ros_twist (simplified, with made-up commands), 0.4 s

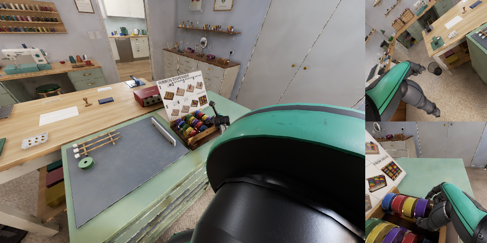R 372 -672 62, 64 -14 -75, -20 -98 1, 33, tips 16 14 125, 15 79 125, 7 45 63, -10 43 56, -21 42 50. L 396 452 454, 0 0 -100, -100 0 0, 96, tips 15 12 123, 21 -106 124, 4 -106 125, -13 -107 122, -28 -104 102. Base. Head -48 37. Camera 101 -63 563, 50 -59 -63, -74 -67 4

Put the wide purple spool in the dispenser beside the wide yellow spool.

right_twist: {linear: {x: 0.000, y: 0.000, z: -0.001}, angular: {x: 0.00, y: 0.00, z: 0.00}}
right_gripper: {position: 0.036}
right_thumb: {thumb_x: -0.001, thumb_y: -0.032, thumb_z: 0.002}
right_index: {index_x: -0.002, index_y: 0.026, index_z: 0.003}
right_middle: {middle_x: 0.000, middle_y: 0.000, middle_z: 0.000}
right_ring: {ring_x: 0.000, ring_y: 0.000, ring_z: 0.000}
right_little: {little_x: 0.000, little_y: 0.000, little_z: 0.000}
left_twist: {linear: {x: 0.000, y: 0.000, z: 0.000}, angular: {x: 0.00, y: 0.00, z: 0.00}}
left_gripper: {position: 0.096}
left_thumb: {thumb_x: 0.000, thumb_y: 0.000, thumb_z: 0.000}
left_index: {index_x: 0.000, index_y: 0.000, index_z: 0.000}
left_middle: {middle_x: 0.000, middle_y: 0.000, middle_z: 0.000}
left_ring: {ring_x: 0.000, ring_y: 0.000, ring_z: 0.000}
left_little: {little_x: 0.000, little_y: 0.000, little_z: 0.000}
cmd_vel: {linear: {x: 0.000, y: 0.000}, angular: {z: 0.000}}
head: {pan: 0.00, tilt: 0.00}
